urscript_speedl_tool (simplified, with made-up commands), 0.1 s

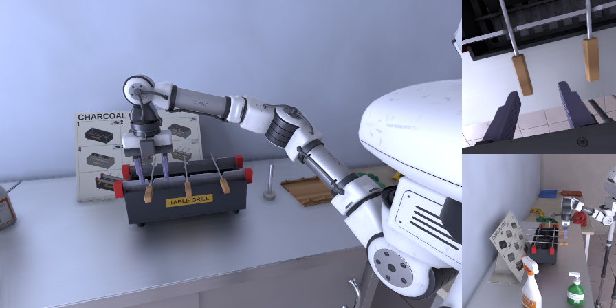R -199 282 550, 3 100 1, 97 -3 24, 50. Base. Camera 479, 0 36 93, 100 -1 0

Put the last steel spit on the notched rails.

speedl(in_tool([-0.066, 0.087, -0.087, 0.00, -0.01, -0.04]), a=5)
rq_move(93)
set_base([0.000, 0.000, 0.00])
